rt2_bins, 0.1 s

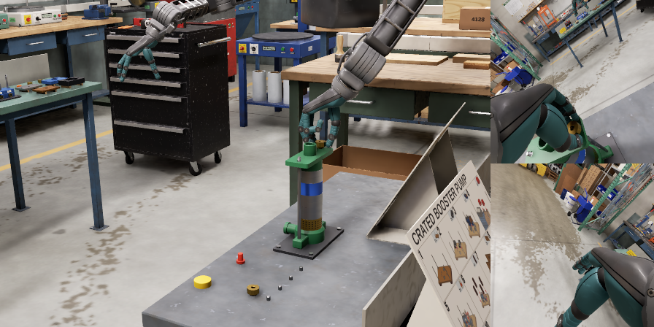R 612 -174 291, 0 0 -100, 100 0 0, 96, tips 15 -12 123, 21 106 124, 4 106 125, -13 107 122. L 248 588 237, 0 0 -100, -79 62 0, 24, tips 15 -27 125, 24 -65 126, 6 -65 126, -10 -40 66. Base. Camera 768 2034 663, -21 -93 -30, -97 23 -2

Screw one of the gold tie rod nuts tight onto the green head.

0 128 128 128 128 128 128 0 128 128 128 128 128 128 128 128 128 128 128 128 128 128 128 128 128 121 240 128 124 128 128 130 128 128 131 128 128 128 128 128 128 128
